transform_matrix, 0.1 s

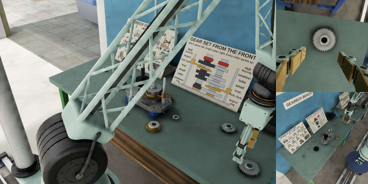R 616 -225 81, 0 2 -100, -100 -1 0, 95. Camera -160 -394 798, 61 57 -55, 69 -73 0
matrix: 0.005 -1.000 -0.003 0.616 -1.000 -0.006 0.022 -0.225 -0.022 0.003 -1.000 0.081; gripper: 0.095

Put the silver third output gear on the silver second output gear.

matrix: 0.005 -1.000 -0.003 0.614 -1.000 -0.005 -0.001 -0.256 0.001 0.003 -1.000 0.064
